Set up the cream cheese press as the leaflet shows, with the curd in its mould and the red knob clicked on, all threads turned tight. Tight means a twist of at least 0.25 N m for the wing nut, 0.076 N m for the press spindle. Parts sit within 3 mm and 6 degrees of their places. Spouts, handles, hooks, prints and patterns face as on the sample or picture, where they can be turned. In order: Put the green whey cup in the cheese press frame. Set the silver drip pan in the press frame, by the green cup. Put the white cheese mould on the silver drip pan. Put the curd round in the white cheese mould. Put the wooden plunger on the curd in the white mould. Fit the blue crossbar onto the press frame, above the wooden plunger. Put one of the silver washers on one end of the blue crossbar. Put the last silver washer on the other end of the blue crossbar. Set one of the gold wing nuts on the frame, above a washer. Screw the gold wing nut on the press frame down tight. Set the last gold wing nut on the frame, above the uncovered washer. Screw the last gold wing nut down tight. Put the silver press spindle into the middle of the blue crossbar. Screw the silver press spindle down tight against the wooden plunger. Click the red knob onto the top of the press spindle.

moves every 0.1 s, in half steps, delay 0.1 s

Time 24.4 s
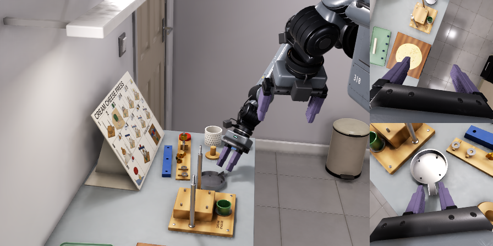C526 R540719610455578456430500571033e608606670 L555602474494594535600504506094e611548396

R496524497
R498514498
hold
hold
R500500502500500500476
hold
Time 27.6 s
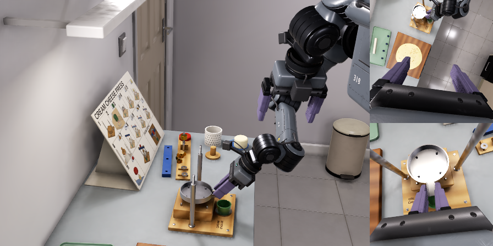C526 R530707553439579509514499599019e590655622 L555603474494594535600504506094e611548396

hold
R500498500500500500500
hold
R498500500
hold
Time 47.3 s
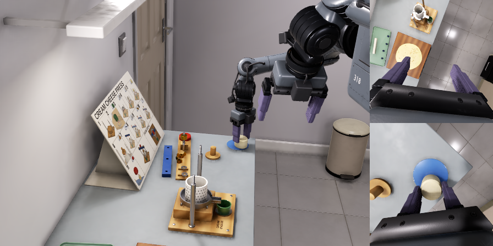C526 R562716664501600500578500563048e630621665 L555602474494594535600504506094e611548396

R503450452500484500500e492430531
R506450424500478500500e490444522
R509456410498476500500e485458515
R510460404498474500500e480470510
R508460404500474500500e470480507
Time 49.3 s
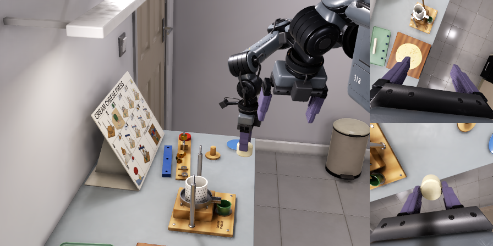C526 R555690600500600499526501596048e585607662 L555602474494594535600504506094e611548396

R467492437500482500500e423492455
R456490422500476500500e409488440
R442486416500474502500e409486430
R436486419500474502500e417486423
R431488424500474500500e425478425
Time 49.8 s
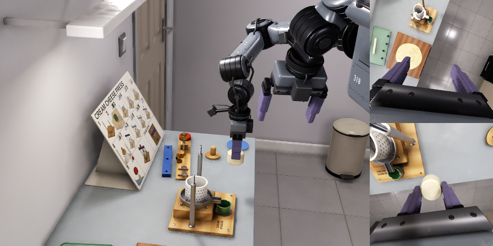C526 R543688580500600500506500600048e563604645 L555602474494594535600504506094e611548396

R426488429500474500500e429464422
R419488434500474500500e435448423
R420490438500474500500e443444422
R425494443500476502500e454450422
R430498448498478502500e461454424
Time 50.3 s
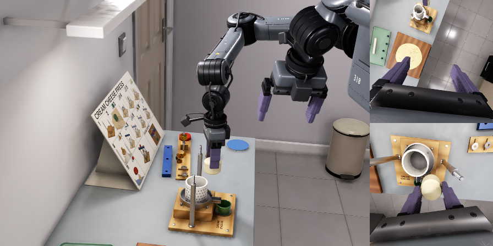C526 R522685562500600500481500598048e546592624 L555603474494594535600504506094e611548396

R450508464498482500500e476472445
R477520483500490500500
R497520495500496502500
R500508498
hold
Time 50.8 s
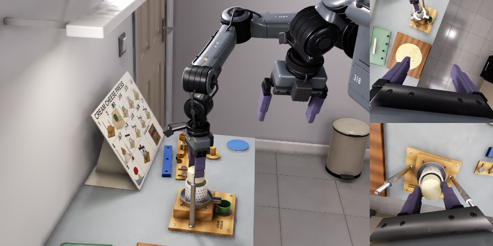C526 R513689555500600499470500595048e543589615 L555602474494594535600504506094e611548396

hold
hold
R502502502502500498500
R502506502
R502514500502500498500
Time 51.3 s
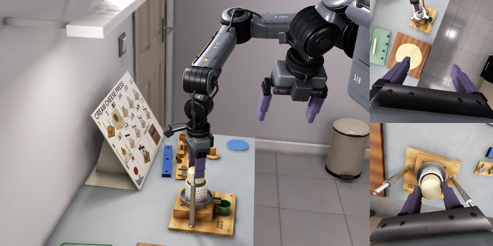C526 R513689555500600500470500596048e542590615 L555602474494594535600504506094e611548396

R500524500
R500528500
R500526500
R500520500
R500514500500500500519
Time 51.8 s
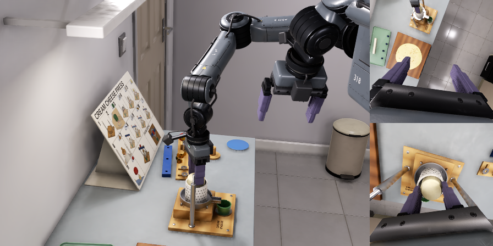C526 R513696555501600501470499596048e542593613 L555602474494594535600504506094e611548396

hold
hold
hold
hold
R500500500
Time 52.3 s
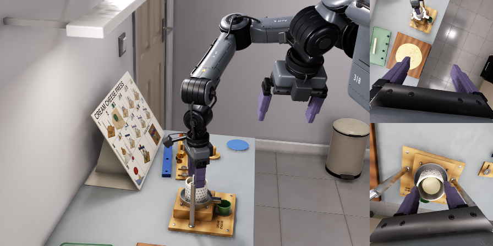C526 R513696556501600501470499596067e542594613 L555602474494594535600504506094e611548396

hold
hold
R500486500
R506470501500502502496
R529466507503506507500
R558472515504510513492
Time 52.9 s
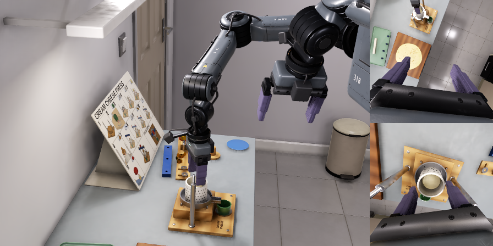C526 R516692556498600502472498596063e543591616 L555602474494594535600504506094e611548396

R578484527505514517500
R584498542506518521495e518498546
R574506563504518523500e525498551
R558508580504518523496e532504567
R543508596502518523500e547508576
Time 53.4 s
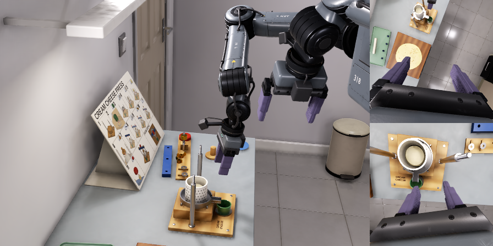C526 R536690570479597508489490599050e549591631 L555602474494594535600504506094e611548396

R532508600502516521496
R526506602502516521500
R524506602502516523497
R526508602502516523500
R526508600500514520496
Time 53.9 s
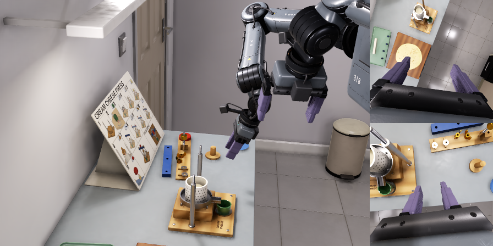C526 R543692598461591514507488599043e570593655 L555602474494594535600504506094e611548396

R520506589501512518500
R518506579501512516500
R513506570499512516497
R503506570499510518500
R495508572501510518500
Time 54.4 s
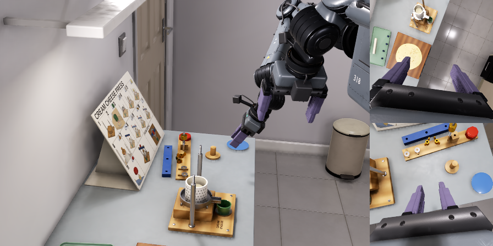C526 R548694620449584519521490597036e605590672 L555602474494594535600504506094e611548396

R484510572500510520500
R464516575498512522500
R445526577498512524500
R437532567498510524500
R443534552498510522500
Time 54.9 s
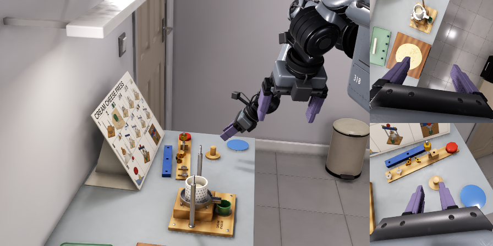C526 R538700641436572526533496594036e607591672 L555602474494594535600504506094e611548396

R462534529497506514500e464528487
R482530509499502508500e478528490
R496518501
hold
hold
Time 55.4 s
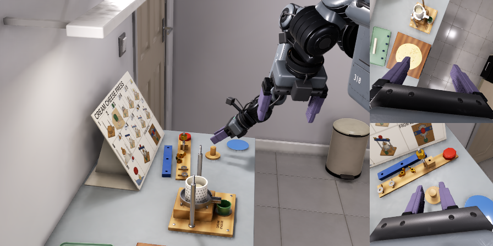C526 R533706645431568527536500593036e601596670 L555602474494594535600504506094e611548396

hold
hold
R498510500
R496518499498502500500
R496526499
R494528501
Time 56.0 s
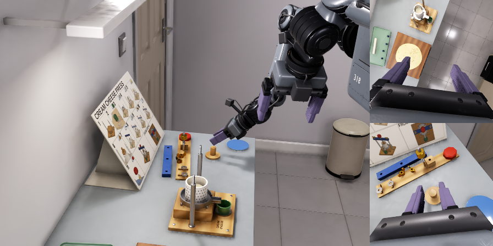C526 R532709645432568527537500593036e599598669 L555602474494594535600504506094e611548396

R495528503
R496524501
R498520502
R496516501
R498510502
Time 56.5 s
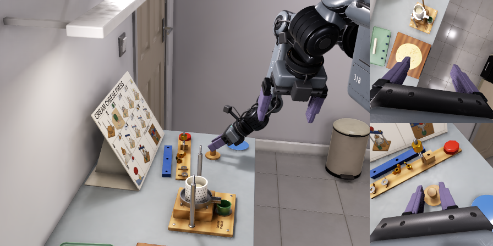C526 R531715645432568527537500593036e595602667 L555602474494594535600504506094e611548396

hold
hold
R500500498500500500483
hold
hold
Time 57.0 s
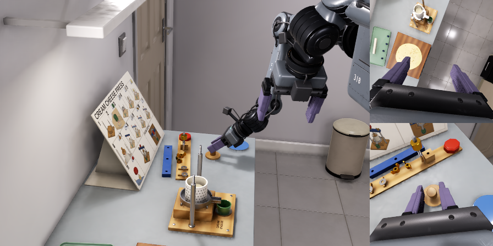C526 R531716645432568527537500593036e595603667 L555602474494594535600504506094e611548396

hold
hold
hold
hold
hold
R500486500500500500497
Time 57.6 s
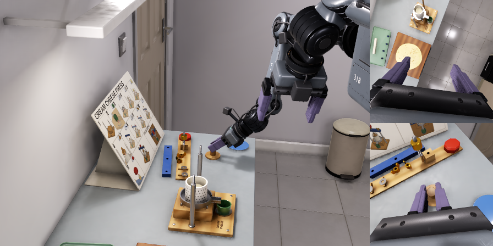C526 R531716645432568527537500593021e595603667 L555602474494594535600504506094e611548396

R501470496500498500500
R510456478500494500500
R521448453500490500500
R529446434500486500500
R533450423500482500500
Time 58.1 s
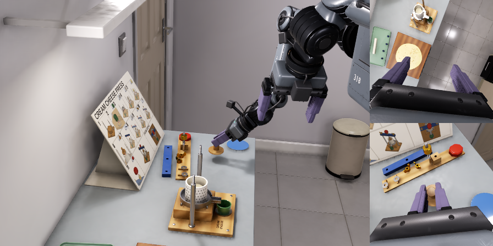C526 R535704636430568522530500595021e601597670 L555602474494594535600504506094e611548396

R534454415500482502500
R531456412500482502500
R521460408500482500500
R511464407500482500500
R502470401500480502500
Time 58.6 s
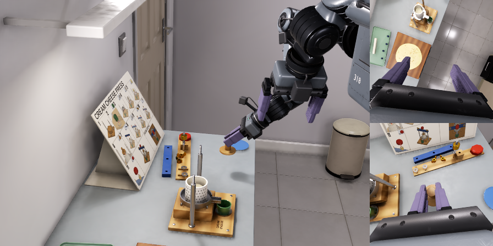C526 R542692612427568509513500599021e599601669 L555602474494594535600504506094e611548396

R494474399500480502500
R484480399500482502500
R476484402500482500500e446542461
R467486402500482500500e444526463
R458484407500482502500
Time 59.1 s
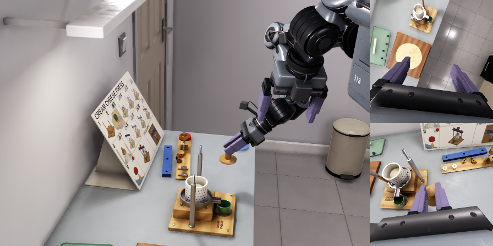C526 R537687584426567496495500600021e585612660 L555602474494594535600504506094e611548396

R449484411500482502500
R442486418498480500500
R436486429498482500500
R434490439500484500500
R438496442500484498500
